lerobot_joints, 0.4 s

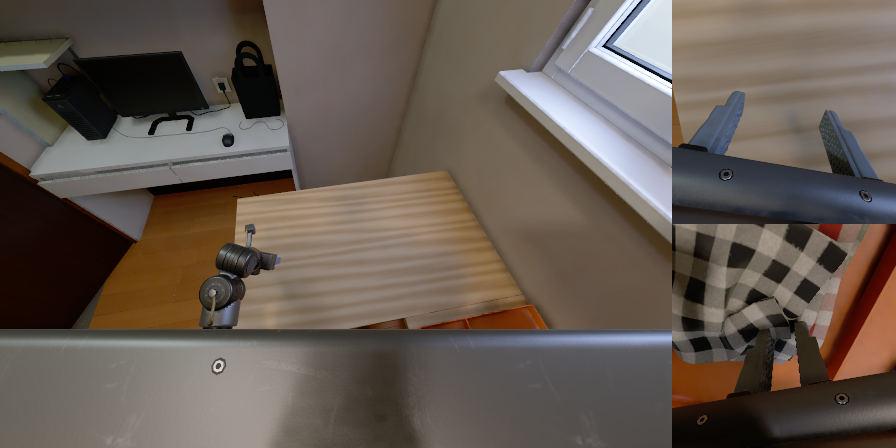R joints -7 -3 63 99 59 -96 21, 104 -539 50, 0 0 -100, -61 79 0, 21. L joints -10 0 0 118 -18 -83 8, 419 233 146, 42 -3 -91, -17 -98 -5, 70. Torso joints 943. Base. Head 0 58. Camera 119 0 844, 53 0 -85, 0 -100 0
{"right_j1.pos": -7.0, "right_j2.pos": -3.4, "right_j3.pos": 62.7, "right_j4.pos": 99.2, "right_j5.pos": 59.0, "right_j6.pos": -95.6, "right_j7.pos": 20.7, "right_grip.pos": 19, "left_j1.pos": -10.4, "left_j2.pos": 0.4, "left_j3.pos": 0.4, "left_j4.pos": 118.4, "left_j5.pos": -18.3, "left_j6.pos": -82.9, "left_j7.pos": 7.8, "left_grip.pos": 64, "t1.pos": 943.0, "forward.pos": 0.0, "left.pos": 0.0, "turn_left.pos": 0.0, "pan.pos": 0.0, "tilt.pos": 58.1}

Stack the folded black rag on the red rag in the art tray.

{"right_j1.pos": -7.0, "right_j2.pos": -3.2, "right_j3.pos": 62.4, "right_j4.pos": 99.1, "right_j5.pos": 59.0, "right_j6.pos": -95.8, "right_j7.pos": 20.9, "right_grip.pos": 13, "left_j1.pos": -10.4, "left_j2.pos": 0.4, "left_j3.pos": 0.4, "left_j4.pos": 118.4, "left_j5.pos": -18.3, "left_j6.pos": -82.9, "left_j7.pos": 7.8, "left_grip.pos": 64, "t1.pos": 943.0, "forward.pos": 0.0, "left.pos": 0.0, "turn_left.pos": 0.0, "pan.pos": 0.0, "tilt.pos": 58.1}
